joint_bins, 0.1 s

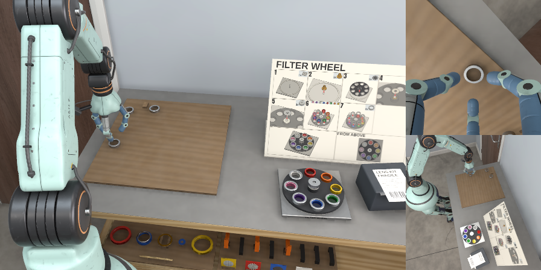R joints -5 27 104 -1 41 0, 472 38 65, -1 0 -100, 100 10 -1, 45, tips 0 -30 146, 27 15 147, -27 15 146. Torso joints 281. Base. Camera -483 -313 829, 78 5 -63, 5 -100 -2

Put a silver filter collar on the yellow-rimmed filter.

128 134 128 128 122 128 80 128 128 128 128 128 128 128 128 128 128 128 128 128
